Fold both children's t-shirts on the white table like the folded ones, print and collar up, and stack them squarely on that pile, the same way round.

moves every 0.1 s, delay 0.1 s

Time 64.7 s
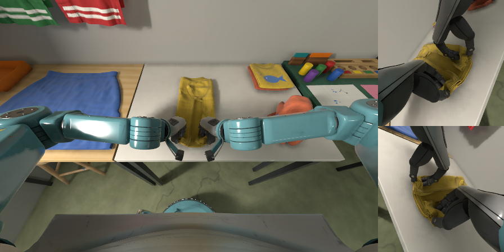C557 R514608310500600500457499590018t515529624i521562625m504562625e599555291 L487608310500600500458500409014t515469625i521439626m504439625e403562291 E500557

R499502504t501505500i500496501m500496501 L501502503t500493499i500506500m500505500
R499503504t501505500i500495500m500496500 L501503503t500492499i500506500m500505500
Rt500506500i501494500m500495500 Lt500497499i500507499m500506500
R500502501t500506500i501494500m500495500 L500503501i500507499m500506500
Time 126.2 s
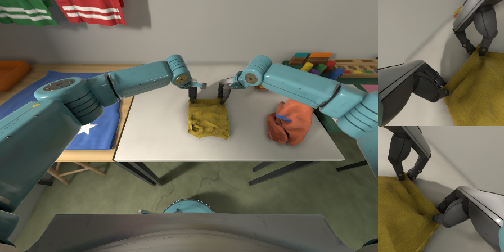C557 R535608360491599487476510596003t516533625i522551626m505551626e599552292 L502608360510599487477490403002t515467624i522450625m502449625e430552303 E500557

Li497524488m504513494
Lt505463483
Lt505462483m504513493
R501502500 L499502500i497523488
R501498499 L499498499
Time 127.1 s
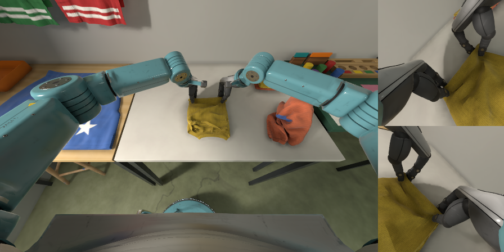C557 R535604359491599487476510596003t517533625i522551626m506551626e599551292 L502604359510599487477490403002t515467625i522451625m501450626e429551303 E500557

R500485498 L500485497
R500484498 L500484497501500500500
R500483497500501500500 L500483497t505461482m503514492
R500482497501501500500 L499482497501500500500
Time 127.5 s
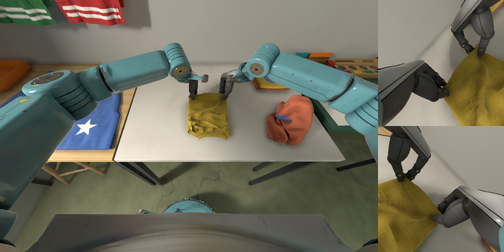C557 R535598358491599488476510597003t517533625i522551626m506551626e600548292 L502598358510599488477491403002t515468625i522451625m503450627e428548304 E500557

R500482497 L500481496501499500500i496524488
R500481497501501500500 L500481496501499500500
R500480496501501500500 L500480496501500500500e496487501
R500479496 L499480497501500500500
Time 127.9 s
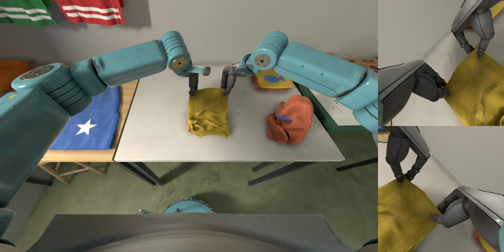C557 R535590357491599489478508597003t516533625i522551626m506551626e602545291 L502590356510599490477492403002t515468625i522451625m504450627e426545304 E500557

R500479496501500500500 L500479497502499500500
R500478498502501501500e504487499 L500478497
R500478498e503487499 L500477498501499499500
R500477499502501500500 L500477499502499499500
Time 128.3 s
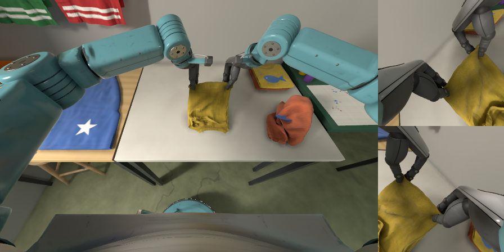C557 R535580355490599492478506597003t516533625i522551626m506551626e603541291 L502580355510599492478494403002t515468625i522451625m504450627e425540305 E500557

R500477501502500500500 L500477500
R500476502503500501500 L500477502503500500500
R500476503503501501500 L500476503503499500500
R501475503503501500500 L500475504503499499500
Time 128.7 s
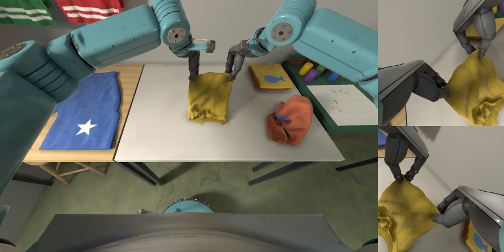C557 R535570356489599496479502598003t516533625i522551626m506551626e603537291 L502571356511599496479498402002t515467625i522451625m504450627e425535305 E500557

R500476504502501500500 L500476505503499499500
R500478506503501501500 L500478505503499499500
R500480507503501501500 L500479506503499499500
R500481508503501501500 L500481507503499500500
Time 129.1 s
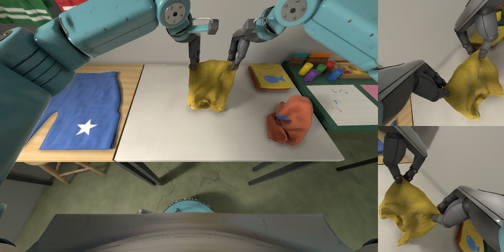C557 R535561358488599500481498598003t516533625i522551626m506551626e603533292 L502560358513599500481503402002t515467625i522451625m504450627e426531305 E500557

R500481509503501501500 L499482509503499499500e502488500
R500483512503501501500 L499483512503499499500
R500484514504501501500 L499484515503499499500
R500485516504501501500 L500485516503499499500
